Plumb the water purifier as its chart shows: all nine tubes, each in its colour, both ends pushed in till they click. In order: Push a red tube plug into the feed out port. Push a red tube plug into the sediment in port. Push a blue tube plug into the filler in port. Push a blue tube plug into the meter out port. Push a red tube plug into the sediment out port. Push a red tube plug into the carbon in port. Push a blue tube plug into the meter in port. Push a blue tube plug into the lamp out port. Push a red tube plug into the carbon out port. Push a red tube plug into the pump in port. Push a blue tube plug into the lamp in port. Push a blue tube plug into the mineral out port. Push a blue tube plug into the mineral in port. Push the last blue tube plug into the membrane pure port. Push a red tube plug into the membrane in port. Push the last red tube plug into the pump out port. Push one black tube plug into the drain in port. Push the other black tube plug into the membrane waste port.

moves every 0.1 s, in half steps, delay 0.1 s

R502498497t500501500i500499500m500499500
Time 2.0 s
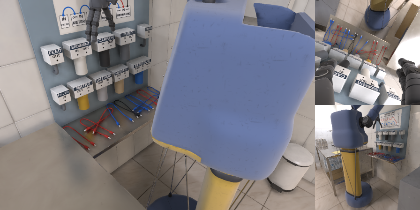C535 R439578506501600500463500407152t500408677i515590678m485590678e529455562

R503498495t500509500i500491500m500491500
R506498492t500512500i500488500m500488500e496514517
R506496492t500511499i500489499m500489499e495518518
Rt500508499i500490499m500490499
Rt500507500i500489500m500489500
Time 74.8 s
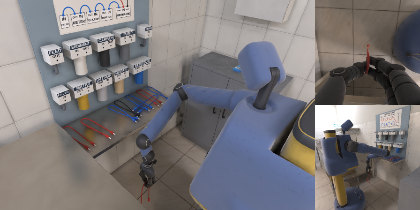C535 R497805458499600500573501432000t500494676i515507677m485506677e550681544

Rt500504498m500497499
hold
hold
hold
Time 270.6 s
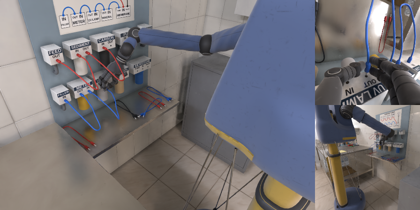C535 R430667526451584479447452431007t500485676i515513678m485515678e580603552

R495496504
R492498504
R492498504
hold
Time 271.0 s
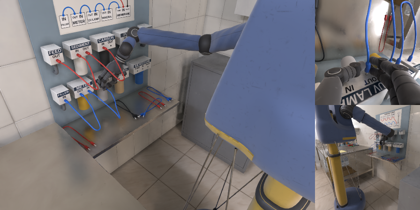C535 R429667527451584479447452431007t500485676i515513678m485515678e578602552

hold
hold
hold
hold
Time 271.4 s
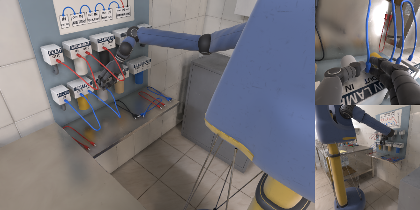C535 R428667528451584479447452431007t500485676i515513678m485515678e578602552

hold
hold
R497498501
hold
R496500499t500509496i500493497m500492497
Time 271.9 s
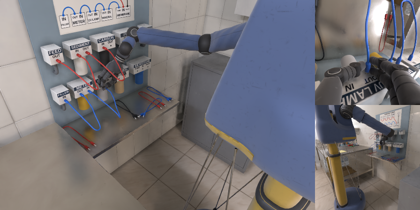C535 R428667528451584479447452431007t500485676i515513678m485515678e578602552

Rt500499499i500502499m500501499
Rt500493500i500508500m500506500
Rt500492500i500509500m500507500
R499498497t500493501m500507501
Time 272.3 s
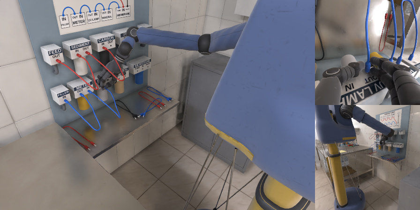C535 R428667528451584479447452431015t500481676i515518678m485518678e578602551

Rt500497500m500503500
Ri500501500
R503498495
R509500487501506503500
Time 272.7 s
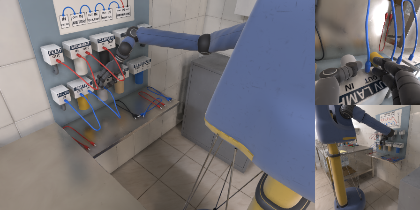C535 R428667528451584479447452431024t500476676i515523678m485523678e578602551

R513504480501512506500
R511502483
R504498493501504503500
hold
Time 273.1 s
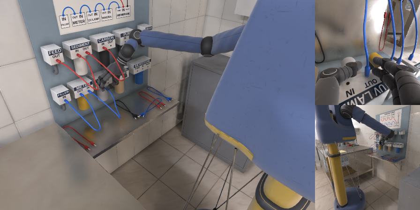C535 R430668526447583482444451433024t500476676i515523678m485523678e582606551

Rt500503500i500496500m500497500
Rt500504500m500496500
Ri500495500m500496500
Rt500504500i500495500m500496500
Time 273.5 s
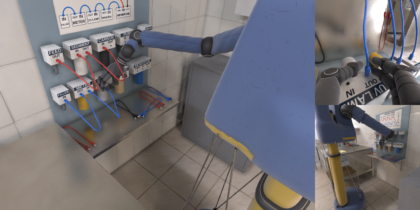C535 R430668526447583483444450434018t500479676i515520678m485520678e582606551

Rt500504500i500495500m500496500
Ri500495500m500496500
Rt500504500i500495500m500501500
Rt500504500i500495500m500501500
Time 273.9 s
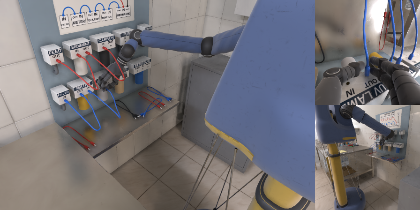C535 R430668526447583483444450434010t500483676i515513678m485517678e582606551

Rt500499500i500495500
Ri500495500
Ri500495500
Ri500494500
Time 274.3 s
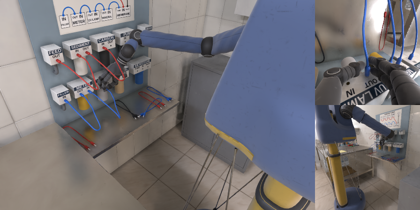C535 R430668526447583483444450434009t500482676i515509679m485518678e582606551

Ri500494499
Rt500505499i500495498m500495499
Rt500511496i500492496m500491497
Rt500516494i500488494m500487496
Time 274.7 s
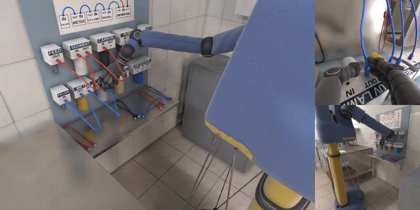C535 R430668526447583483444450434005t500484676i515506678m485516678e582606551

Rt500510496i500492496m500492497
Rt500510496
Rm500492497
Ri500492496m500491497
Rt500511496
Ri500491496
R499494497496500495500t500511495
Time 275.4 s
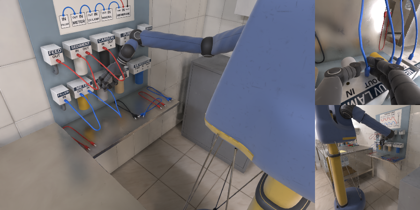C535 R430668526447583483444450434003t500485676i515505677m485516678e582606551

R497494498493502493500t500512495m500490496
R494494501494502494500
R491496506t500514494i500490495m500489496
R489496509i500489495m500488496
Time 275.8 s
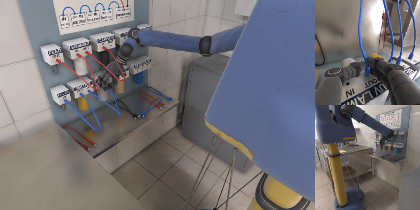C535 R429668526450584480442450436003t500485676i515504677m485516678e580605551

R488496511
R489494509
R491496506
hold
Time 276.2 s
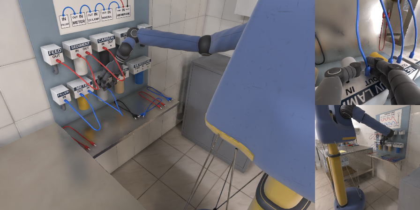C535 R428668527450584480442450436002t500485676i515504677m485516678e578604551

hold
hold
R498496499
R503496495i500491496m500489496
Rt500508496i500498498m500493497
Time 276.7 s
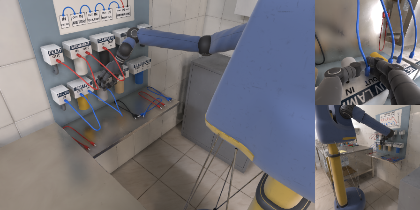C535 R428668527450584480441450436002t500485676i515504677m485516678e578604551

Rt500498499i500510500m500502499
Rt500490501i500519501m500507501
Rt500489501i500518501m500508501
Rt500491501m500507501
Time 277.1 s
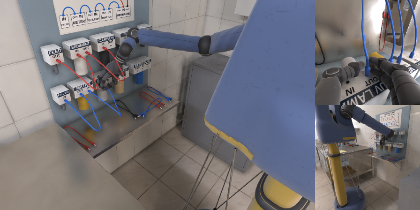C535 R428668527450584480441450436016t500480676i515516678m485520678e579604551

Rt500497500i500505500m500503500
hold
hold
hold
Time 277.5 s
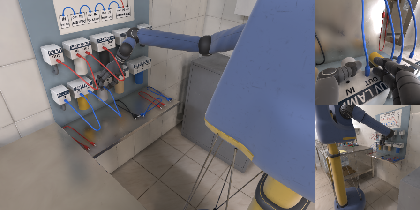C535 R428668527450584480441450436028t500474676i515524678m485524678e579604551

hold
hold
R511488495t500501500i500499500
R523476494501496498500t500501500i500499500
R544468496506484499500t500503499i500497499m500497499
